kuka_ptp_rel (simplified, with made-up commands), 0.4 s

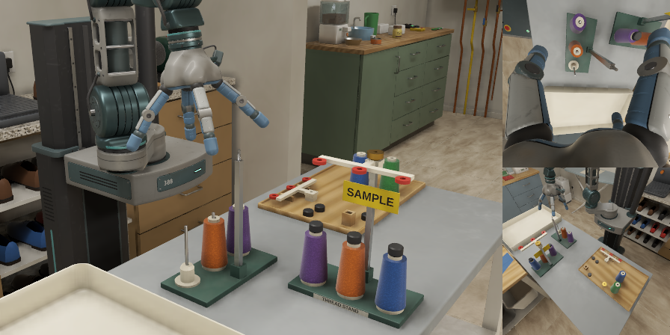R joints 56 -34 -10 106 -12 73 27, 464 -233 1096, 18 -1 -98, 78 -61 15, 160, tips 0 -93 157, 120 0 142, 0 93 157, -118 0 143. Torso joints 575. Base. Camera 1131 -1015 1398, -55 77 -33, 81 58 1

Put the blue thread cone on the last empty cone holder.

PTP_REL {A1 -0.85, A2 -2.32, A3 -4.71, A4 2.99, A5 -6.75, A6 -3.54, A7 8.94}
GRIP(137.4)
SET_thumb({thumb_x 0.0, thumb_y 17.5, thumb_z 0.6})
SET_middle({middle_x 0.0, middle_y -17.5, middle_z 0.7})
SET_ring({ring_x -2.0, ring_y 0.0, ring_z -1.5})
